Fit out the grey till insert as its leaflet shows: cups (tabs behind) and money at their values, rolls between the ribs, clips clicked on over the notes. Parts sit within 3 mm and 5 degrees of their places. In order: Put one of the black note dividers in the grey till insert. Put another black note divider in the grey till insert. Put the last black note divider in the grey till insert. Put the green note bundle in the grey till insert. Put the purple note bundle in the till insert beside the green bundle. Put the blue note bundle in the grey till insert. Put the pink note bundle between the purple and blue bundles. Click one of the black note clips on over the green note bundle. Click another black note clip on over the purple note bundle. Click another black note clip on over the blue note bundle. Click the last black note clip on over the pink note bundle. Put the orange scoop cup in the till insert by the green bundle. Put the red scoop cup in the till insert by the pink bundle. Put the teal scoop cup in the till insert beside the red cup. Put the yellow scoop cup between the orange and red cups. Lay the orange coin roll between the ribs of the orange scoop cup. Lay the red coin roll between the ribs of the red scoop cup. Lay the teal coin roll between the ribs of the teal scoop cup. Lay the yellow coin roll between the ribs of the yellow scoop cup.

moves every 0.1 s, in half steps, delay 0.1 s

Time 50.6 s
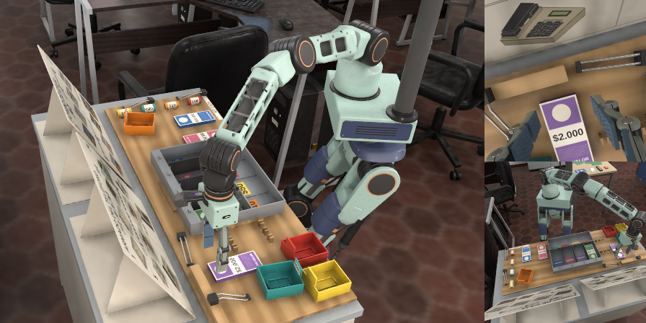C537 R502755505499600500460500592071e542665581

R506524490492498514500e499474508
R503536488492498514500e500486504
R499538491496500509500e501506498
R498532495498500504500e500516494
R498522499
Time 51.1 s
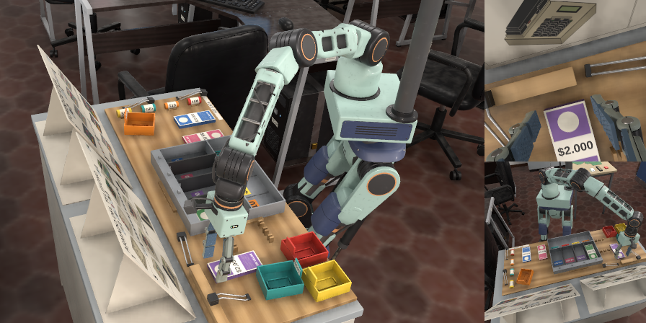C537 R502762503488599495459499591071e543662582

R500510500
R500502500
hold
R500500500500500500477
hold
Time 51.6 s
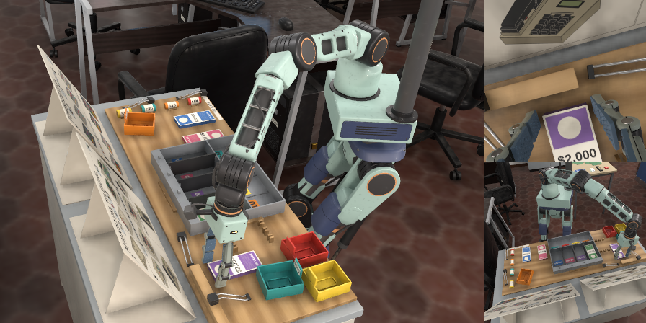C537 R502765503488599495459500591071e543664581

hold
hold
hold
hold
hold
